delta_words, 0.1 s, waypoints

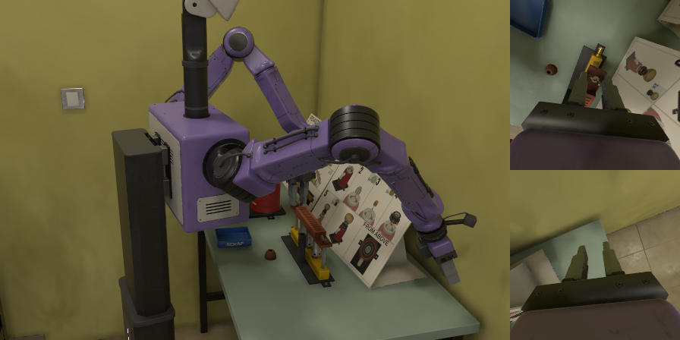R 487 682 1071, 44 90 2, 4 0 -100, 30. L 146 672 1476, 0 100 0, 87 0 49, 29. Base. Camera 814, 1 36 93, 100 -1 0

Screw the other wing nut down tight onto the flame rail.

R right 0 tipaway 0 L down 9 ccw 5 close 1 B501500500
